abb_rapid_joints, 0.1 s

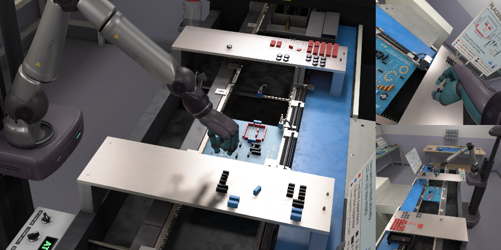R joints -22 26 -15 103 1 14 9, 599 89 301, 2 0 -100, 100 1 2, 9, tips 15 30 124, 15 64 125, 7 43 74, -9 40 66, -21 39 60. Torso joints 744. Base. Camera 826 -1076 1196, -22 79 -57, 96 28 1
MoveAbsJ [-22.1,25.7,-15.3,102.7,1.0,14.4,9.3], vmax, fine, tool0;
g_MoveTo 9.1;
Set_thumb [15.0,29.6,124.1];
Set_index [15.2,63.8,125.5];
Set_middle [6.5,43.5,74.0];
Set_ring [-9.5,40.3,65.7];
Set_little [-21.3,39.1,59.6];
Set_torso [744.4];
Set_base [0.0,0.0,0.0];

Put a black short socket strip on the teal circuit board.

MoveAbsJ [-10.1,27.1,-7.5,101.1,3.5,13.3,1.0], vmax, fine, tool0;
g_MoveTo 8.8;
Set_thumb [15.0,29.7,124.1];
Set_index [14.9,64.0,125.5];
Set_middle [5.7,43.4,73.8];
Set_ring [-9.5,40.0,65.9];
Set_little [-20.8,39.1,59.5];
